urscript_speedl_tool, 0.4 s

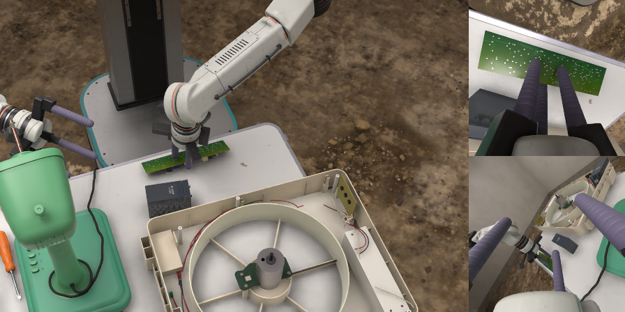R -285 1118 846, 92 7 -39, -39 -1 -92, 116. L -84 1330 993, -5 99 13, 63 -7 77, 34. Camera 1353, 2 80 60, 100 -3 0

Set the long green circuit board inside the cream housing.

speedl(in_tool([0.000, 0.000, 0.000, 0.00, 0.00, 0.00]), a=5) # right
rq_move(0) # right
speedl(in_tool([0.000, 0.000, -0.004, 0.00, 0.00, 0.00]), a=5) # left
rq_move(255) # left
